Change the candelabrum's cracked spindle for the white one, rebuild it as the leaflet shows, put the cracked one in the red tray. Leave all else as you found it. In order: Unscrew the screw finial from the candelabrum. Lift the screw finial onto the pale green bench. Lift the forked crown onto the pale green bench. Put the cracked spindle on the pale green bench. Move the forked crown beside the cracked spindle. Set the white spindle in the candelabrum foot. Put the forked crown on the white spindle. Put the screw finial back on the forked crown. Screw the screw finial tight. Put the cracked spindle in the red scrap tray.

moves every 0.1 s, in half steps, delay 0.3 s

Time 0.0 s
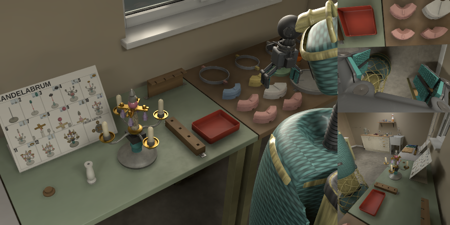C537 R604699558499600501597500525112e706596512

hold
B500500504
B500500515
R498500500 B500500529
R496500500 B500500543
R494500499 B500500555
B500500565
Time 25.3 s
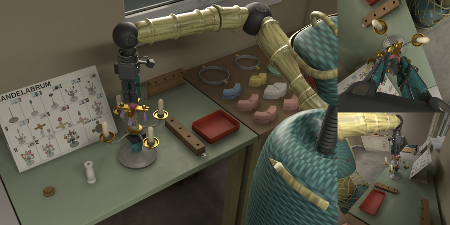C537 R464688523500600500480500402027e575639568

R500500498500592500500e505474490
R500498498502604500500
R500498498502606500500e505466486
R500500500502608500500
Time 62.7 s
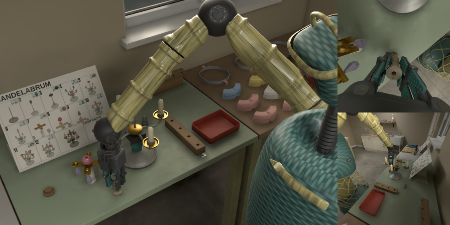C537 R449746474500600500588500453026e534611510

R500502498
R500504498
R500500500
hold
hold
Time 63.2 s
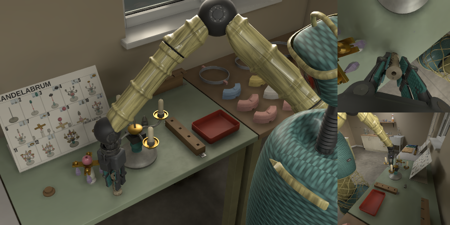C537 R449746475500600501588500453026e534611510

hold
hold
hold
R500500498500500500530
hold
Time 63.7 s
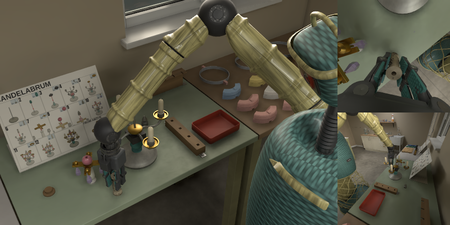C537 R449746475500600500588500453026e534611510

hold
hold
R502494500
R500478500
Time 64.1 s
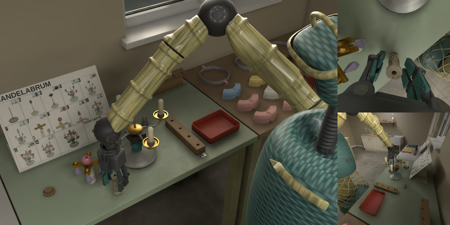C537 R449746474500600500588500453056e534611510

R500456500
R500426500e531468507
R498408502500502500528e537464508
R487412509500508500500e532468503
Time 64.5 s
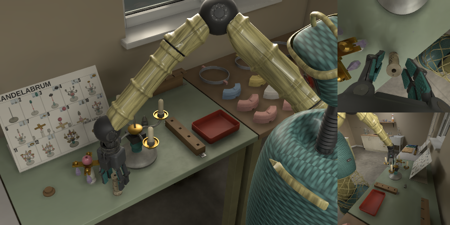C537 R449743474500600500588500453056e535610510

R470428515500514500540e514482497
R443452531500518500500e490506497
R421474543500520500500e470530497
R413498550500518500500e456548496
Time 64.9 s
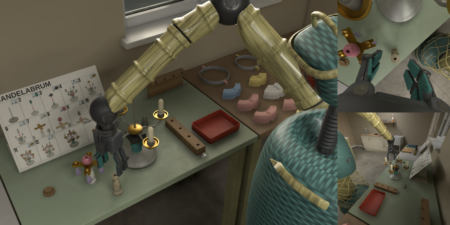C537 R447725476500600500587501450078e542603511

R417514544500514500500e452554495
R436520534
R462522520
R483518510
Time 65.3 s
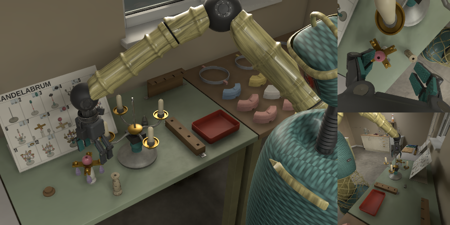C537 R429721486500600500578500438096e534611510

R494514503
R498510500
hold
hold
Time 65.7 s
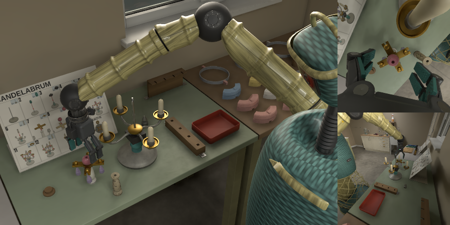C537 R423724489500600500578500437096e530615510

hold
R500516498500504500500
R500532498500506500500
R500546498e486522503
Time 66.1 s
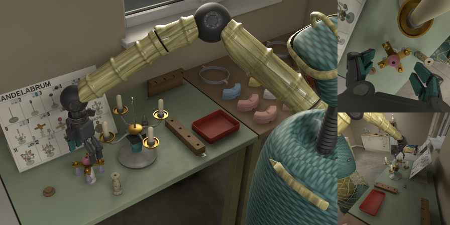C537 R423725489500600500578500437096e530616510

R500548500500502500500e485526507
R500540500
R500528500
R500516498
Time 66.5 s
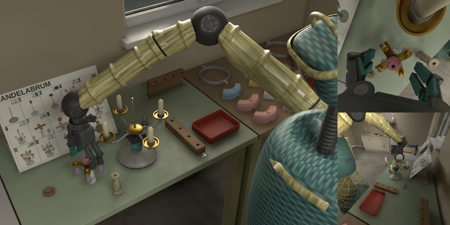C537 R423732488500600500576500435096e528618510

R500510500
hold
hold
R500498500500500500482
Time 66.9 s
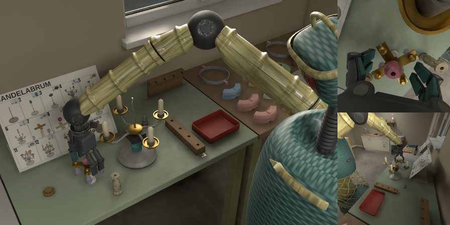C537 R423738488500600500576500435096e526622510

hold
hold
hold
hold
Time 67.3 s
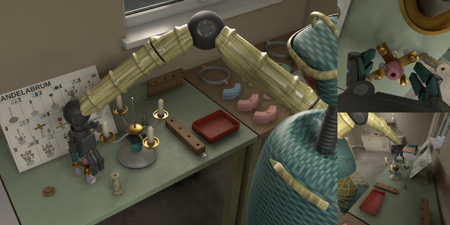C537 R423738489500600500576500435089e526622510

R500500500500500500496
hold
hold
hold
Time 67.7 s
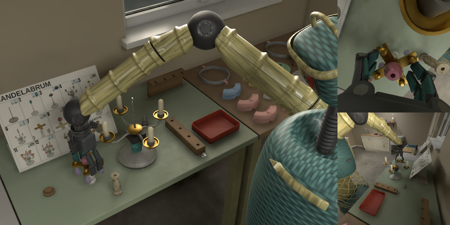C537 R423738489500600500576500435080e526622510

R500486498
R500470500
R500446500e514478501
R500426498500498500500e520470502
R506408499500496500500e528458499
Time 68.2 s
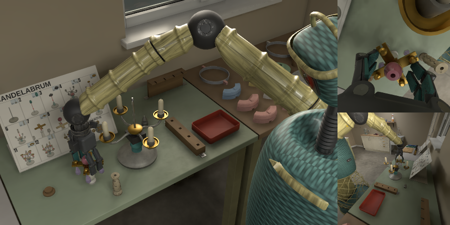C537 R423737488500600500576500435080e526621510

R513402495500492500500e534454499
R523412488500490500500e536456502
R532430485500490498500e538458504
R542454480500488498500
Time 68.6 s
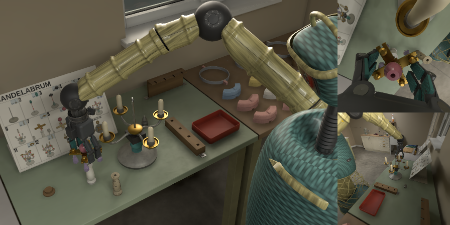C537 R424721488500600500577500437080e531615510

R553478475500488500500
R565502470498488500500
R574522467498488500500e533474511
R569536471500490498500e525484512
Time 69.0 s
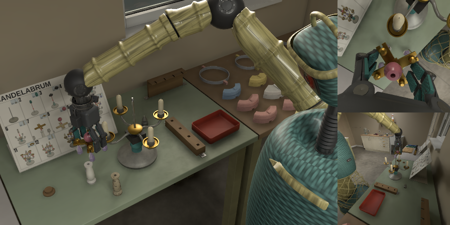C537 R433708484500600501583501444080e541603510

R555536475500492498500
R540532480498494498500
R527524489500496500500
R517516494500498500500
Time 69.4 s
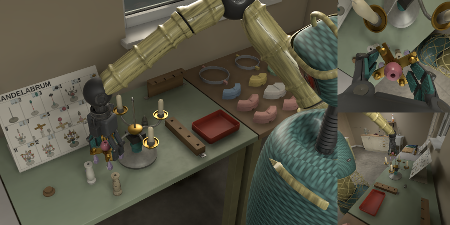C537 R447714477500600500587500451080e547598512

R511508495
R504504498
hold
hold
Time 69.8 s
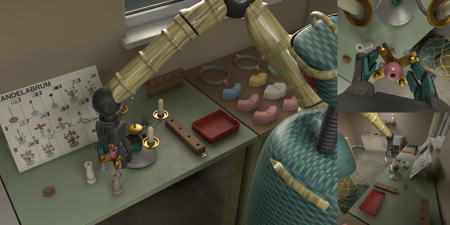C537 R451718476500600500588500453080e547598512

R500498498
hold
hold
hold
R498508500
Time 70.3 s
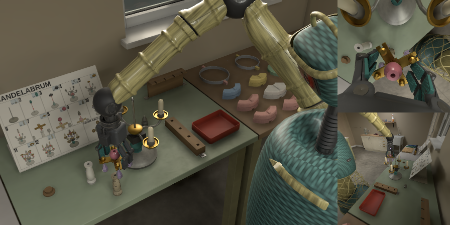C537 R451719476500600500588500453080e547598512

R494522497
R488540495e476524500
R486552495e468532501
R490556497e468530497
R496554498e474524495
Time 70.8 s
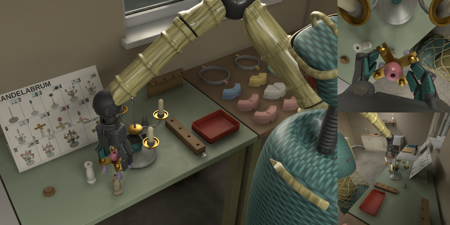C537 R451723475500600500588500453080e544601511

R500540498e482518496
R502528498
R500516500
R500510500
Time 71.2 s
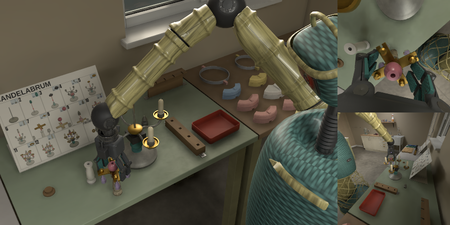C537 R449735475500600500588500453080e538606511

R500504500
R502502500
hold
hold
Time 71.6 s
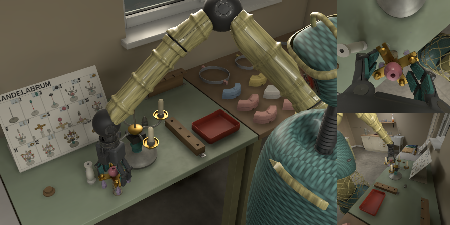C537 R449738474500600500588500453080e537607510

R500502500
hold
R500498500500500500500
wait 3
R500500500500500500515
hold
hold
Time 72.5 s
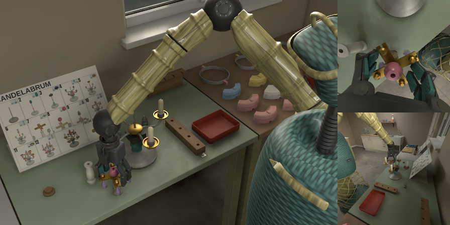C537 R449738475500600500588500453080e537607510

hold
R500498500
R500486500
R500468500500500500486
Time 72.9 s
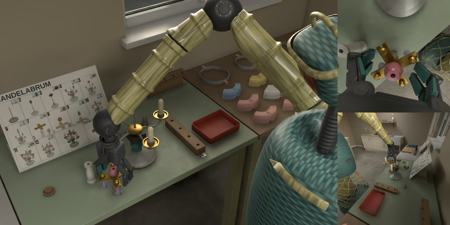C537 R449739475500600500588500453095e537607510

R498440500e524476502
R494416503500504500464e532470503
R479418512500510500500e522476500
R464440521500514498487e504492496
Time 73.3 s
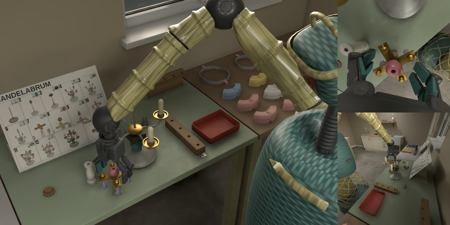C537 R449734475500600500588500453087e539606510

R441476532500516498500e478520496
R421506543500516500500e458544498
R417532546500512500500e448558501
R425546543502510500500e446564501
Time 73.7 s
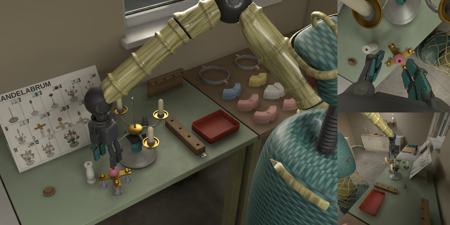C537 R441718479500600500583500445057e541603510

R445548529
R466542519
R485528509
R496520502500500502500
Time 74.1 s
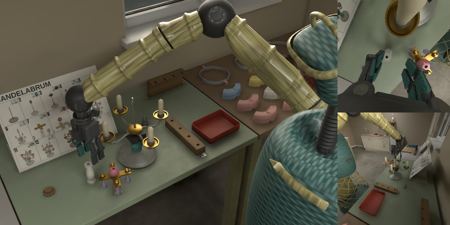C537 R426726488501600500579499439057e531615510

R498510500
R500506500
hold
hold
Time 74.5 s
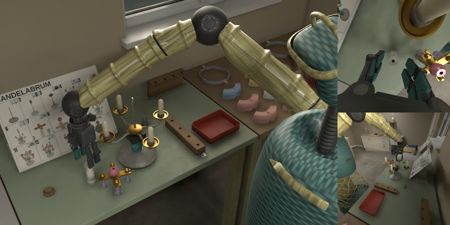C537 R423731489500600500579500438057e528619510

R500500500
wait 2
R500512500
R500528500
R498546500e486524503
